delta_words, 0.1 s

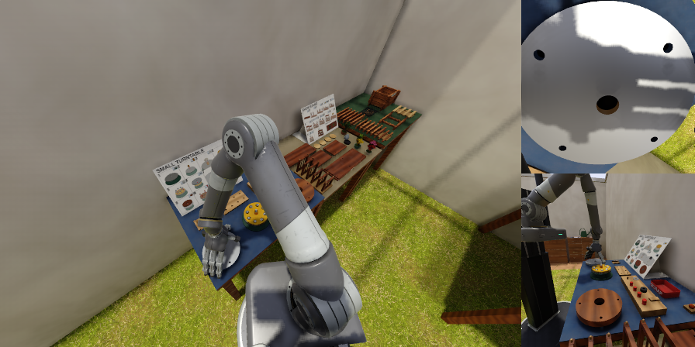R -189 877 277, -1 100 -9, -19 -9 -98, 152, tips 0 -112 162, 30 110 165, 0 110 165, -30 110 164. Base. Camera 1703, 0 75 66, 100 0 0

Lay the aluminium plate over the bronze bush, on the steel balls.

R down 2 tipaway 0t500505503i500498501m500498501r500498501
